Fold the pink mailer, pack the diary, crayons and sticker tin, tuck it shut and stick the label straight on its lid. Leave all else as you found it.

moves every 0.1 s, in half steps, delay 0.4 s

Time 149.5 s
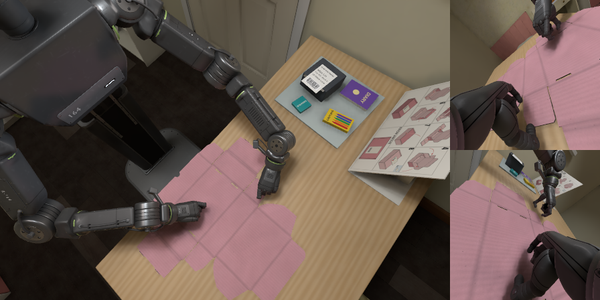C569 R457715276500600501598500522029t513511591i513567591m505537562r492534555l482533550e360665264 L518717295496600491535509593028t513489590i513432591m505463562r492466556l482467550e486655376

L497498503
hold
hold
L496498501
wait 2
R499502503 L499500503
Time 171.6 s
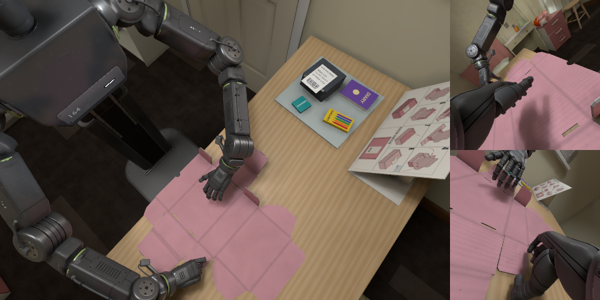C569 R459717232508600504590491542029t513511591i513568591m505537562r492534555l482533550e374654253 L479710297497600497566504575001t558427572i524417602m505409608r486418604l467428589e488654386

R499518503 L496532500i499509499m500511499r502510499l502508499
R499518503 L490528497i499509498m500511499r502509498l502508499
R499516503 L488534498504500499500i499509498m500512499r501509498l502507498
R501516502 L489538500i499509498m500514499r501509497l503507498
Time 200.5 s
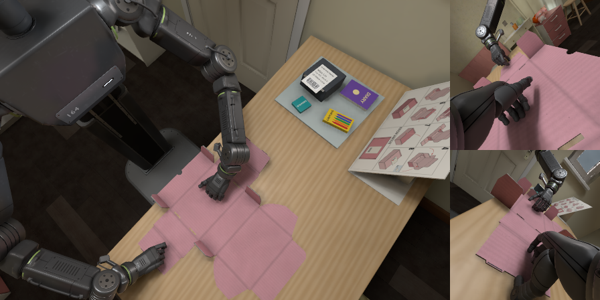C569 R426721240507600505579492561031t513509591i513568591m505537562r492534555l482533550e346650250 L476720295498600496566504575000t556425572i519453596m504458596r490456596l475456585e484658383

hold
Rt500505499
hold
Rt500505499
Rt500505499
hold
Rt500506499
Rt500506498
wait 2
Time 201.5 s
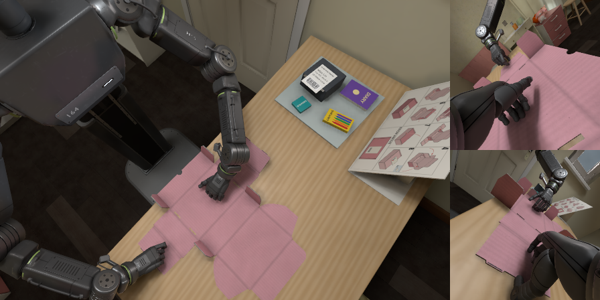C569 R426721240506600505578492561030t513510591i513568591m505537562r492534555l482533550e346650250 L476720295498600496566504575000t556425572i519453596m504458596r490456596l475456585e484658383

Rt500506498
hold
hold
hold
hold
Rt500506499
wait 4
R510502509506500493500
R510498509512500487500
R510492509516500481500
R510486509519500477500t500507498
R508478510522500474500
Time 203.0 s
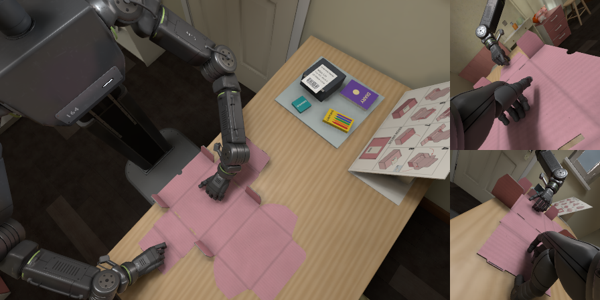C569 R426721240507600505578492562029t513511591i513568591m505537562r492534555l482533550e346650250 L476720295498600496566504575000t556425572i519453596m504458596r490456596l475456585e484658383

R507470508522500470500
R508462510524500469500
R511456511524500469500t501506497
R511468511519500477500
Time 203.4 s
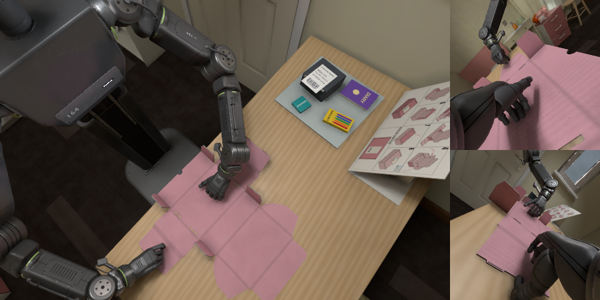C569 R426720241518597514577477560029t513510592i513568591m505537562r492534555l482533550e345652251 L477721295498600496566504575000t556425572i519454595m504459596r490457596l475456585e484658383

R511484511
hold
hold
Rt500501499
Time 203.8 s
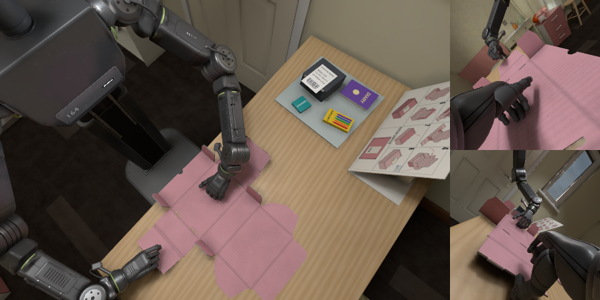C569 R427712241534590527571456556027t513513590i513568591m505537562r492534555l482533550e343654254 L477721295498600496566504575000t556425572i519454595m504459596r490457596l475456585e484658383

hold
Rt500500499
Rt500499500
Rt500499500
Rt500499500
hold
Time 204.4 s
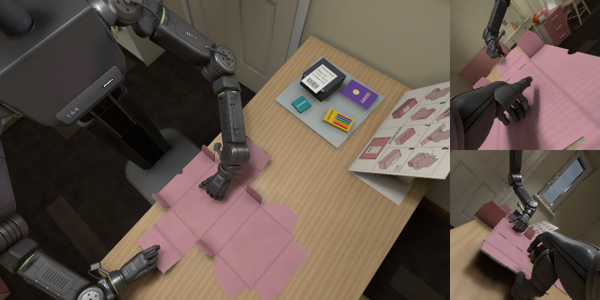C569 R427711241537588529569453554025t513514589i513568591m505537562r492534555l482533550e343654254 L477721295498600496566504575000t556425572i519454595m504459596r490457596l475456585e484658383

R511490513506500493500
R518470519511500485500t500501500e497502503
R530454531513500484500
R544452545507500491500
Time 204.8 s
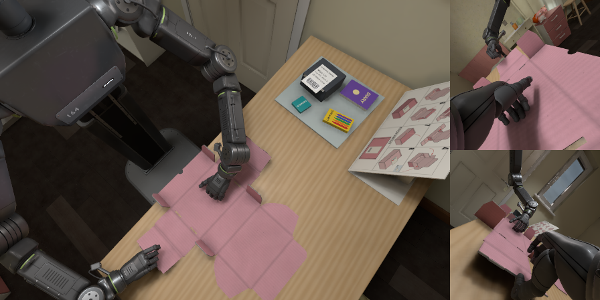C569 R427711242537588529569453554028t513512590i513568591m505537562r492534555l482533550e343655254 L477721295498600496566504575000t556425572i519454595m504459596r490457596l475456585e484658383

R554464554499498503500
R558478559492498512500t501501500
R545484544489500515500
R524480523491500514500t500498500
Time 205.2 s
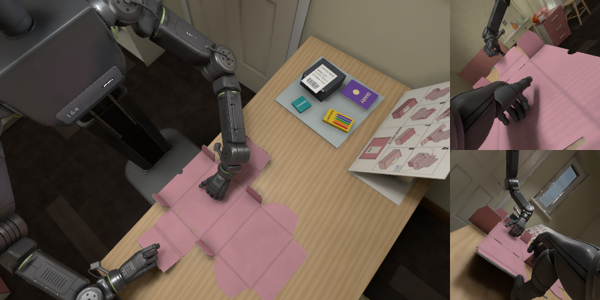C569 R429706243542585533567447552029t513510591i513568591m505537562r492534555l482533550e342654254 L477721295498600496566504575000t556425572i519454595m504459596r490457596l475456585e484658383

R507470502492502512500t500497500
R500462494492502512500t500498500
R513458490489502515500
R536458492486502518500
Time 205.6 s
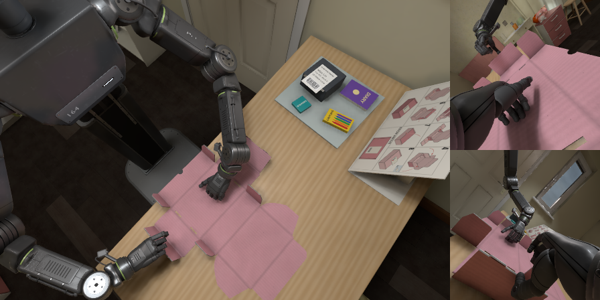C569 R437700252537588529569452555026t513514590i513568591m505537562r492534555l482533550e343653253 L477720295498600496566505575000t556425572i519454595m504459596r490457596l475456585e484658383

R562458495482504524500e558468467
R580458496479504528500
R572466497483504522500
R542480498490502513500
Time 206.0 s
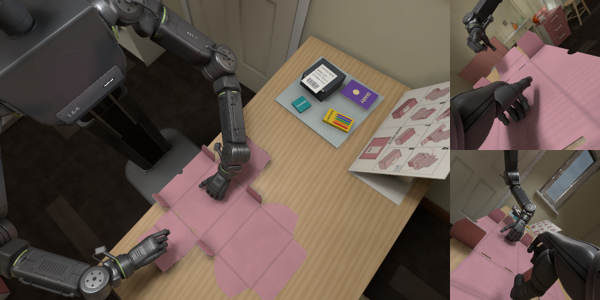C569 R438695251530592523573462556029t513511590i513568591m505537562r492534555l482533550e342648249 L477720295498600496566504575000t556425572i519454595m504459596r490457596l475456585e484658383

hold
R502498499
hold
hold
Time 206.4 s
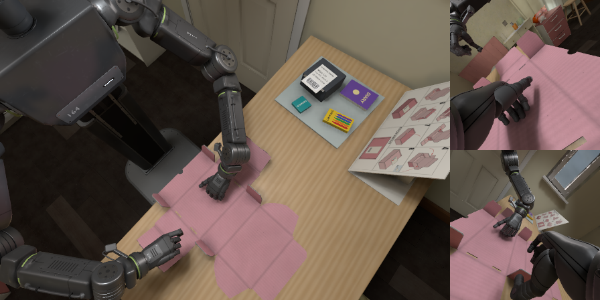C569 R448689250517598514578478558029t513511590i513568591m505537562r492534555l482533550e354643244 L477720295498600496566505575000t556425572i519454595m504459596r490457596l475456585e484658383

hold
hold
hold
hold
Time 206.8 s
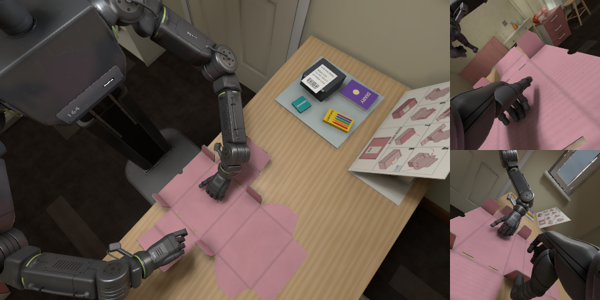C569 R451687250514598511579482558029t513511590i513568591m505537562r492534555l482533550e356643243 L477720295498600496566505575000t556425572i519454595m504459596r490457596l475456585e484658383

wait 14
R526512490497500503500t500503500i500497500 L503512507
R552524479496500506500t500505500i501495500 L507504508
R572530476495500509500 L511496511503502501500
R576530474493500509500i500497499 L513490512
R570532477492500507500t500499500i500499500 L519492516
R560532478492500507500t500500499i500497500 L523494519
R542540486t500506499i501491498m500500498r500500498l500500498 L517498517
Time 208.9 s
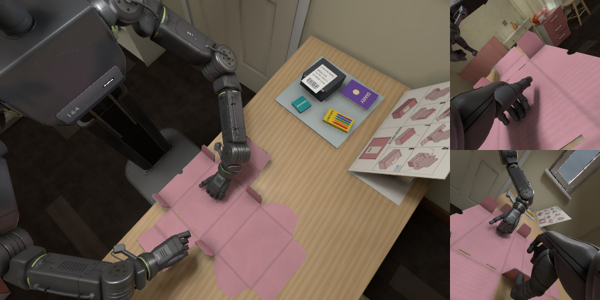C569 R455689248512599510580484558026t513513591i513566591m505537562r492534555l482533550e361643244 L477720296498600496566504575000t556425572i519452597m504457597r490455597l475456585e484658383

R525546492494500502500t500499500i500499500m499500500r500500501l500501500 L506502510
R512552497t500500501i499502501m500500501r500500501l500500501 L497510503
R504554500i499505501m500500501l500500501 L489518500
R501550502 L487526499
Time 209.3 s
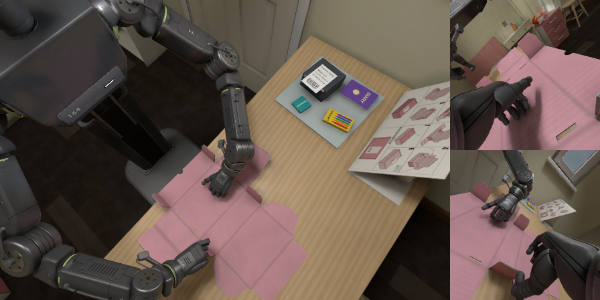C569 R468695243507600507580490559022t513515590i514563591m505537562r492534555l482533550e377644247 L480719298497600497567504574000t556425572i519450597m504449603r490452599l475456585e486657385

R499542503 L485530500e495506487
R499524503
L492524507
R500502500 L495522509
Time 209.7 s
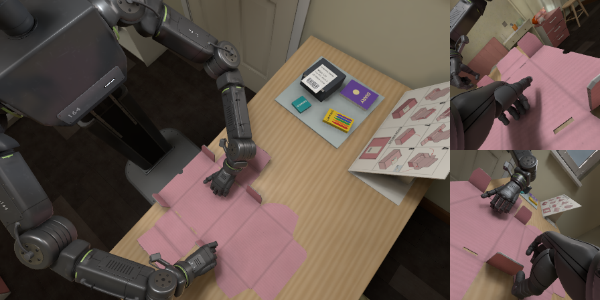C569 R471704242506600505580492559020t513516591i514562592m505537562r492534556l482533550e384646251 L481719298497600496567504574000t556425572i519450597m504450602r490452599l475456585e486657385

Rt500503499i500497500
Rt501505499i501495500
Rt501505500
Ri501495500
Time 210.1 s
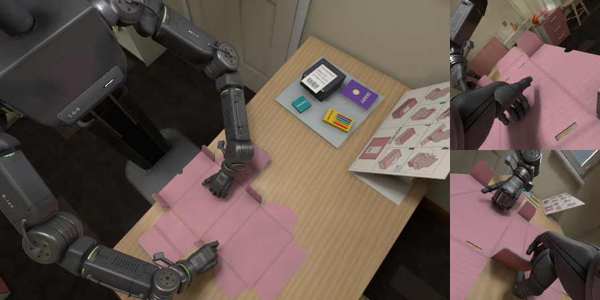C569 R471709242506600505580492559021t513516591i514562591m505537562r492534556l482533550e386648253 L479720297498600495567505575000t556425572i519452596m504456597r490455597l475456585e486657384

Ri500495500
Rt500501500
Rt500502500i500495501
Rt500503500i500495501
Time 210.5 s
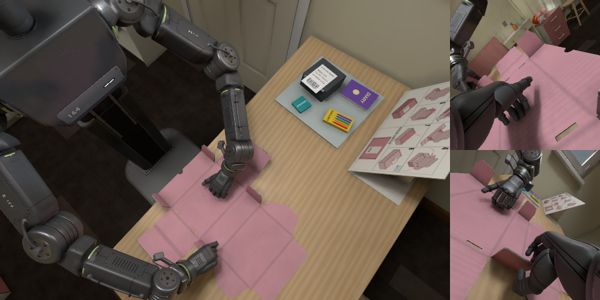C569 R471710242506600505580492559015t514520590i514558591m505537562r492534556l482533550e386648253 L479720297498600495567505575000t556425572i519452596m504456597r490455597l475456585e486657384

Rt500504500i500495500
Rt500504500i501494500
Rt500504500i501494500
Ri501494500
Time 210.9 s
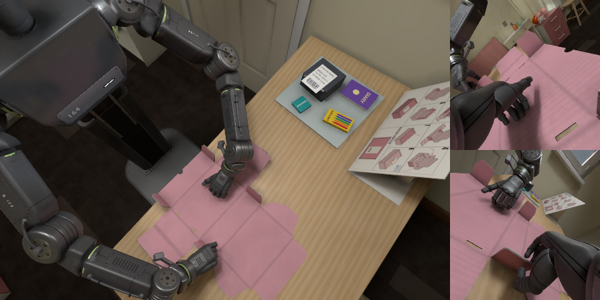C569 R471710242506600505580492559010t514522591i515554592m505537562r492534556l482533550e386648253 L479720297498600495567505574000t556425572i519452596m504456597r490455597l475456585e486657384

Rt500503500i500495499
Rt500500499i500498499
Rt501505497i501495496m500500499r500500498l500500499
Rt501510494i502491493m500500497r500500497l501500498
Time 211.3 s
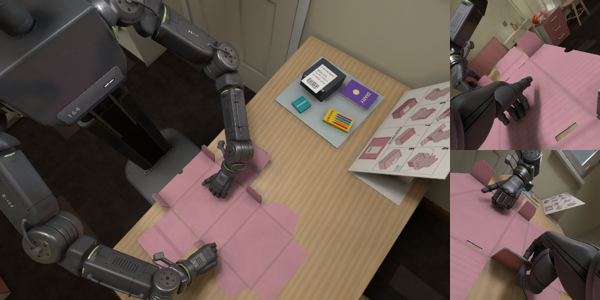C569 R471710242506600505580492559003t514527591i516547592m505537562r492534556l482533550e386648253 L479720297498600495567505574000t556425572i519452596m504456597r490455597l475456585e486657384

Rt502514492i503488491
Rm500500497r500500497l501500498
Rt502516492i503487491m500500497l500500498
Rr500500498l500500498
Rm500500497r500500498l500500498
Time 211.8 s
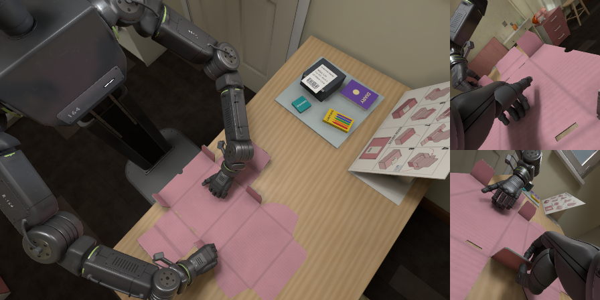C569 R471710242506600505580492559000t514529590i516542590m505537561r492534554l482533549e386648253 L479720297498600495567505574000t556425572i519452596m504456597r490455597l475456585e486657384

Ri503487490r500500498
R498498501
Rt503516491m500500498r500501498l500501498
hold
R498498501
Rm500500498r499501499l500501499
hold
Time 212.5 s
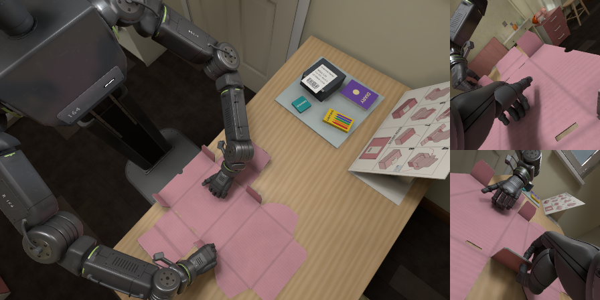C569 R471709242506600505580492559000t514529590i516541591m505538557r492533550l482533545e386648253 L479720297498600495567505574000t556425572i519452596m504456597r490455597l475456585e486657384

hold
hold
Rm500500498r500501499
hold
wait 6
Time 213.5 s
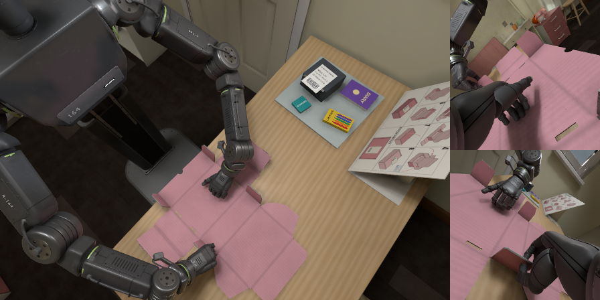C569 R471709242506600505580492559000t514530590i516542591m505539553r491536547l482535543e386648253 L479720297498600495567505574000t556425572i519452596m504456597r490455597l475456585e486657384

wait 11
R493492505
R485486510
R478482521
R471480531498502501500e451498480
R467482541494502496500
R463486549493500492500
R460492552491500488500t502514491i503485488m500499500
R460498552491500488500
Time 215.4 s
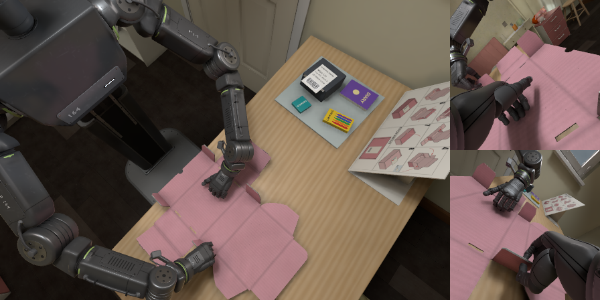C569 R469708244506600504580492559000t514530591i516542591m505539553r491536547l482535543e382648251 L479720297498600495567505574000t556425572i519452596m504456597r490455597l475456585e485657384

R460510550492500490500
R460522546492498490500
R464530540493498494500
R468536534496498495500 L504522505503500503500
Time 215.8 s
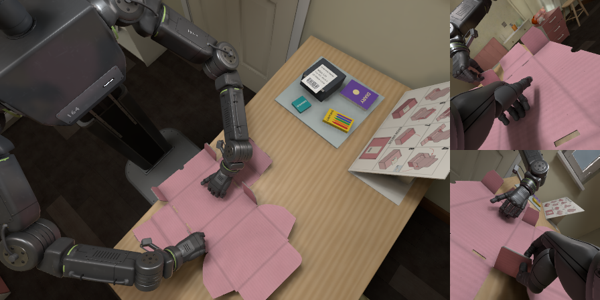C569 R463705251511599499580492559000t514531590i516542592m505538553r491536547l482535543e370649249 L478720298498600496567505574000t556425572i519453596m504457597r490454597l475456585e485657385

R476536527 L506520504503500514500
R482536520 L506520504501498525500
R491532510i503486490 L508518503501496534500
L508518503502496538500
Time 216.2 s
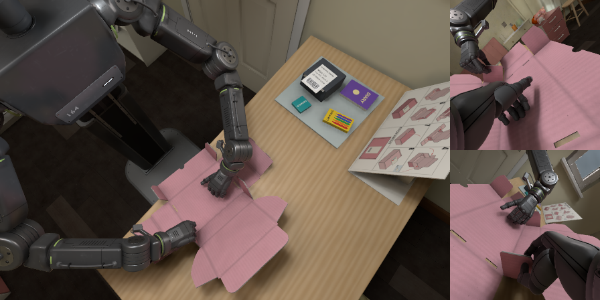C569 R457705257517598494580490559000t512530589i516542591m505538553r491536547l482535543e360650248 L478720298498600496567505574000t556425572i519453596m504457597r490454597l475456585e485657384

R500524500 L508518503503496540500
Rt503512495i502490493m500500502 L505520502502498538500
Rt501504499i501496498m500500501 L503522501503498529500
Rt500499500i500501500
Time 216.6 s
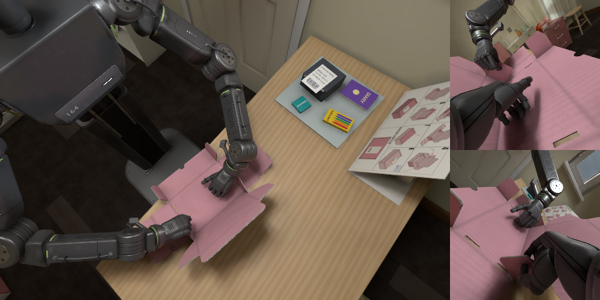C569 R453708262520598492579489560000t512529589i517541591m505538550r491536547l482535543e356651249 L478720298489599495566511574000t556425572i519451597m504457597r490454596l475456585e484658383

hold
Rt500498500i499503501m500500501
Rt500498500i499503501 L499524496505506513500
Rt501494501i499509500m500500503r500500501l500500501
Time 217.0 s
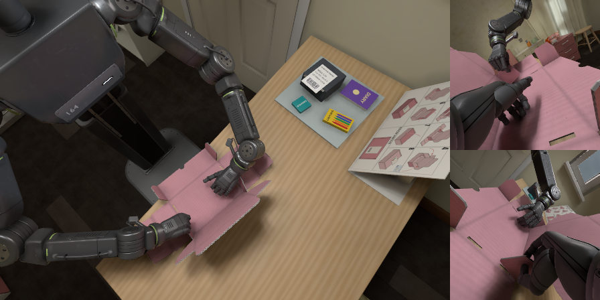C569 R452708263520598491579489560000t512529589i517540591m506539550r491536547l482535543e356651250 L479719299470595492559526576000t556425572i519450597m504453601r490451598l475456585e483659381

Rt501488501i498515500m499499510r500497503l500499503
Rt501482501i498518500m499499511r500498505 L499524496
Rt500484499m499500516r500499503l500499504
Rt501493500m500501508r500500504
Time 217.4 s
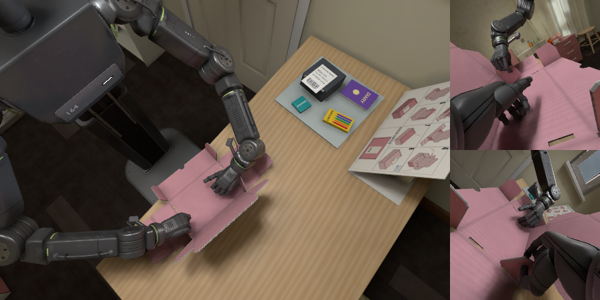C569 R452709263519598492579490560001t512526589i516542592m506538548r491536547l482535543e356652250 L479719299469595491558526577000t556425572i519450597m504453601r490451599l475456585e483659381

Rt500502500m500500503r500500508
Rt501506500r500500508
R503510497501500502500t501507500r500500508l501500501
Rr500501508
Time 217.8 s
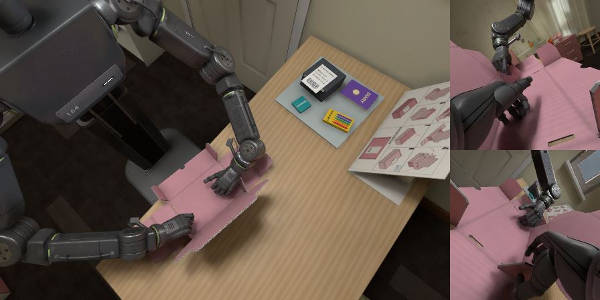C569 R452710262519598492579489560026t513510591i514560592m505537559r492534549l482534546e356652250 L479719298469595491558527577000t556425572i519450597m504453601r490451598l475456585e483659382

R503512497r500501506l500500501
Rr500501507l500500501
R503512497r500501507
R503508497
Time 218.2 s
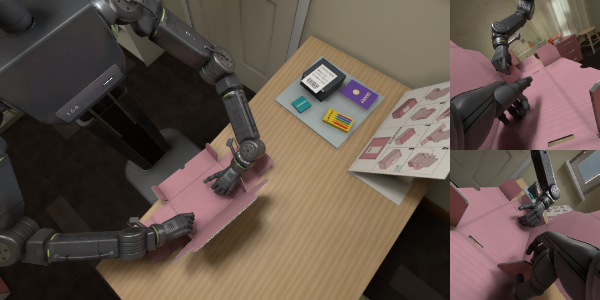C569 R452709262519598492579489560025t513512591i514562592m505537563r492534552l481533548e356652250 L479719298469595491558527577000t556425572i519450597m504453601r490451598l475456585e483659381

R505482496505500502500r500500504
R503452497506500504500r500499498l501499501
R497440503507500506500r500499496
R485448512505500507500
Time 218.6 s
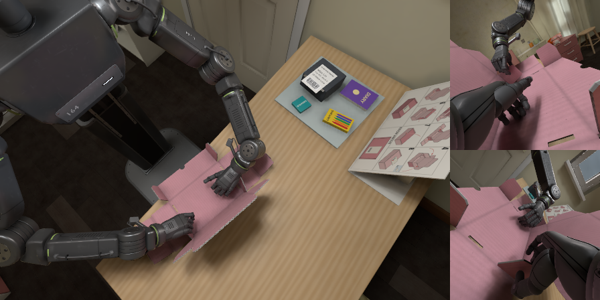C569 R452709262519598491579490560021t514516591i514562592m505537563r492534556l482533549e356652250 L479719298469594491558527577000t556425572i519450597m504453601r490451598l475456585e483659381

R467464530507500508500
R447480547507500508500
R430492562510500509500e445484496
R420500570510500509500
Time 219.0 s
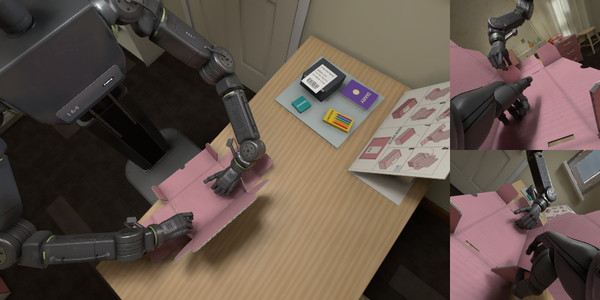C569 R452703263517598494580490560021t514516591i514562592m505537563r492534558l482533550e355649248 L479719298469595491558527577000t556425572i519450597m504453601r490451598l475456585e483659381

R415502574510498509500
R417502573510498509500
R433506559510500509500
R452510542507500508500
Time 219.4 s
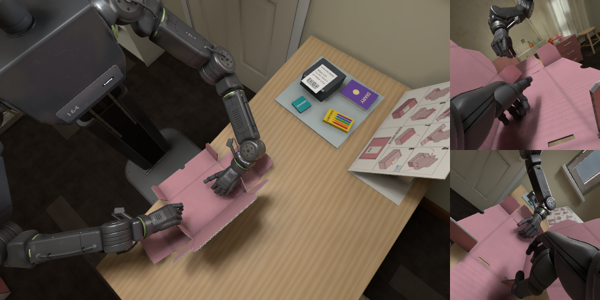C569 R443698270513599498580491559021t514516591i514562592m505537563r492534556l483532550e348646247 L479719298469595491558527577000t556425572i519450597m504453601r490451598l475456585e483659381

R475516523
R490518508
hold
R504508499
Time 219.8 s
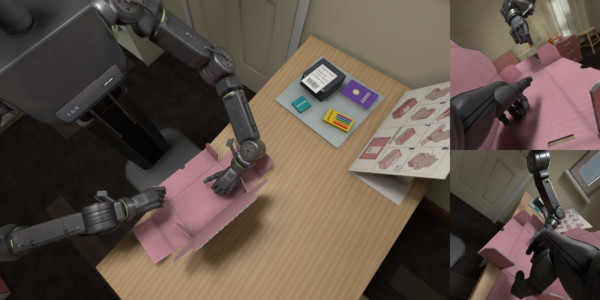C569 R428698283508600502581492559021t514516591i514562592m505537563r492534556l483532550e338644248 L479719298469594491558527577000t556425572i519450597m504453601r490451598l475456585e483659381

hold
hold
hold
hold
